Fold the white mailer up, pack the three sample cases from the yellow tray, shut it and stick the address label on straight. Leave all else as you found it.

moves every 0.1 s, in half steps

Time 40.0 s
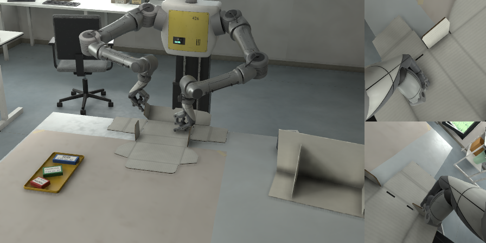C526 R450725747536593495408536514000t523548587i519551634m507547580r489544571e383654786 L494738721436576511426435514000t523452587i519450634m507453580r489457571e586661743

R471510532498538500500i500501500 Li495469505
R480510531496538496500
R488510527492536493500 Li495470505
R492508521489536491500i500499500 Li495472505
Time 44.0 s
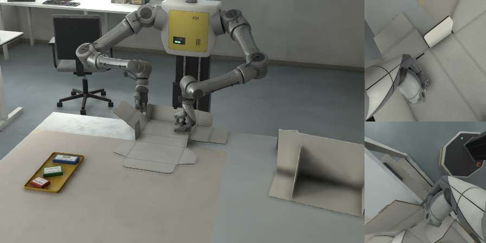C526 R444734757501544410500590544000t523548587i519549634m507547580r489544571e371682824 L495739721436576511425435514000t522453587i519453633m507453580r489457571e586661743

R502510552 Li497483504
Li497483504
Ri499502501 Li497482504
R502500500
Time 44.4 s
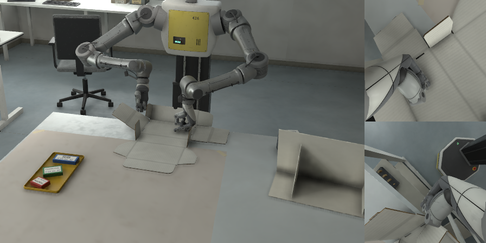C526 R444736763501547412499588547000t522548587i519551634m507547580r489544571e370682826 L495739721436576511425435514000t522453587i519452633m507453581r489457571e586661743

R502494500502498500500 L500504506
R504466502506486500500 L500480504502498498500i497482504
R506432500512472503500 L502450504i497482504
R510416501514464503500 L514424505500496494500i497484503
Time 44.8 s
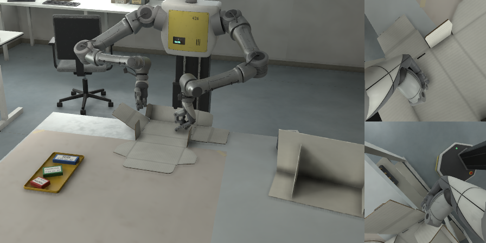C526 R445729763509551414494586550000t523548587i519552635m507547580r489544571e368676823 L495734721437576511425436513000t523452587i517441637m507453581r489457571e587659743

R510416499514462503500 L528412506499492490500i500503499
R513422493514462503500 L545410511499490484500i501508498
R515432485514462505500 L561414519500488478500i501509498
R518448473512462507500 L569432539500482476500
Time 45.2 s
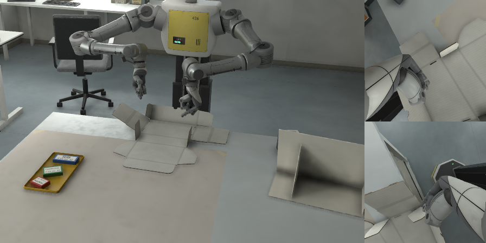C526 R448713762530560426477580555000t523548587i519552635m507547580r489544571e365663816 L504716723445583506417444508000t523452587i518447635m507453581r489457571e591646741

R519462463512464507500 L574454560500476476500i500501500
R522476454509464509500 L574480578502472480500
R524486446509464511500 L572500588503470482500
R527494440507462511500 L567514591503470484500
